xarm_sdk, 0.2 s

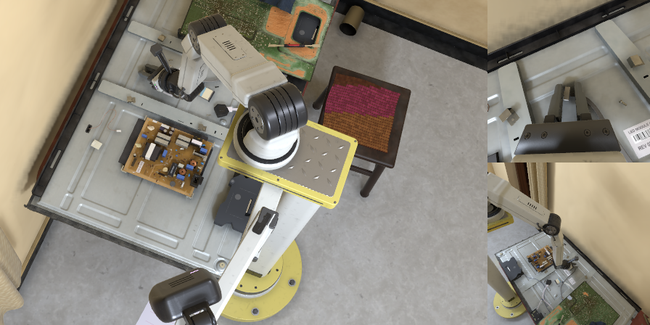R 479 -272 48, 76 -27 -59, -34 -94 0, 18. Camera 136 647 1963, 0 -37 -93, -93 -34 14
arm.set_servo_cartesian([479.5, -271.9, 47.9, 179.7, -53.9, -19.5])
arm.set_gripper_position(222)

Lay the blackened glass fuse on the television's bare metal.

arm.set_servo_cartesian([479.3, -271.8, 48.2, 179.7, -53.9, -19.5])
